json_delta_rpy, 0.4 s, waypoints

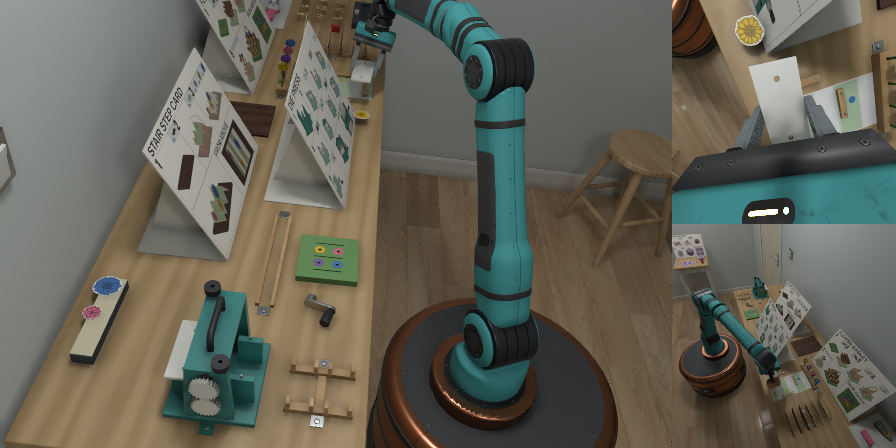R 149 -786 899, 27 15 -95, 87 -46 18, 55. Camera 801 752 1783, -28 -69 -66, -95 30 9

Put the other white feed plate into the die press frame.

{"arm": {"position": {"x": 19.2, "y": 150.6, "z": 13.8}, "rotation": {"roll": -18.0, "pitch": -9.7, "yaw": -0.2}, "grip": 0.41}}
